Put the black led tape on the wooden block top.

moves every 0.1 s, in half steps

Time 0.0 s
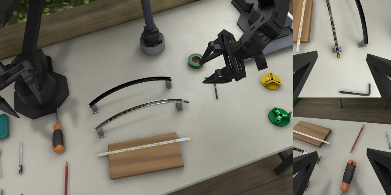C557 R404640339550563441422504438066 L525645365433574505505498600066

R502494498 L498482498496500503497
L498490500496496503500
R502494498498500498500 L496506501494492503492
L497532505495484505500
L496554509495478505490
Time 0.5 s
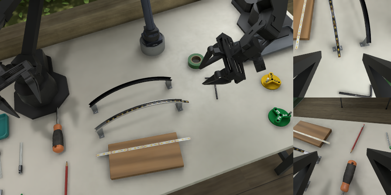C557 R404640339551563441422504437066 L525650365432574501500498600052

L494572511493472507500
L490584510491466508492
L483586505491464508500
L471582499493464507497
L469572495497468507500
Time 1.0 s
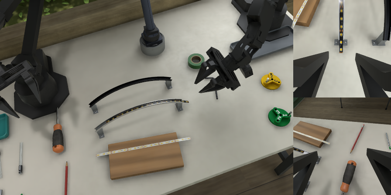C557 R404640339551563441422504437066 L522668366431570484479501598036

L471558495499476504500
L477538496500484502500
hold
hold
hold
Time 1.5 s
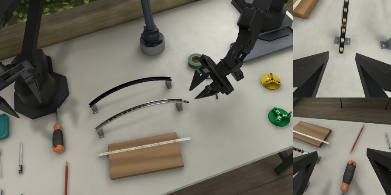C557 R404640339551563441422504438066 L519674366432570478470501595036

L496498499498500500497
L489502494498502500500
L477508488498506500495
L464512480498508502500
L455512478496510503496
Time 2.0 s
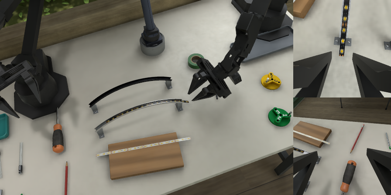C557 R404640339551563441422504438066 L517677365432571479471500596028

L456512479496510503500
L460508483498508502500
L470502489498506502500
hold
hold
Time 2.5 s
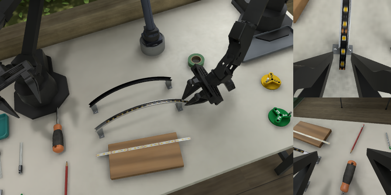C557 R404640339551563441422504438066 L512681363431571483476500597024

hold
L493490495496502503492
L495492497496502503476
hold
L497492496498500502500
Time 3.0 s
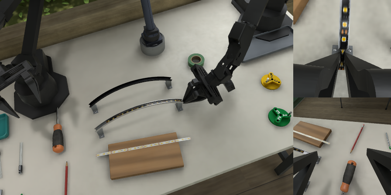C557 R404640339551563441422504438066 L511681362431570482477501597002

hold
L498490498
L498476498
L495456497
L491424497
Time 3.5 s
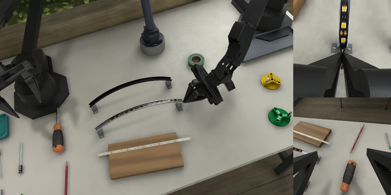C557 R404640339551563441422504438066 L512681363432572484476499597002

L487384494
L480350491
L478338492
L480344491
L482358493
